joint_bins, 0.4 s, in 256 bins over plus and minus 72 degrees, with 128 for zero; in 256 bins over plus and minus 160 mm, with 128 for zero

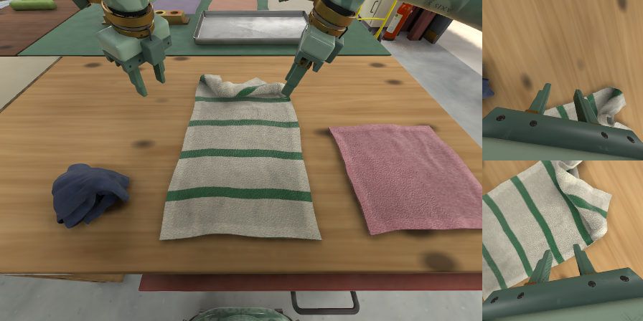R joints 123 32 -89 86 133 -97 11, 630 -108 904, 12 27 -95, 96 -29 3, 41. L joints 132 32 -102 91 -124 115 -104, 625 200 907, 17 19 -97, 85 -53 5, 45. Torso joints 127. Base. Head 0 54. Camera 245 0 1145, 58 0 -81, 0 -100 0

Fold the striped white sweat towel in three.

119 114 135 96 118 141 118 89 122 103 124 96 125 113 104 104 128 128 128 128 128 128
